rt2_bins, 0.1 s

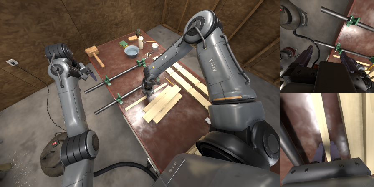R 430 -330 13, -1 0 -100, -99 13 1, 21. L 648 -22 265, 0 0 -100, 0 -100 0, 94. Base. Camera 207 -43 726, 34 -32 -88, -68 -74 0

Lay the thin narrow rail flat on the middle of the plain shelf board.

0 128 128 133 128 128 128 252 128 128 128 128 128 128 0 128 128 128
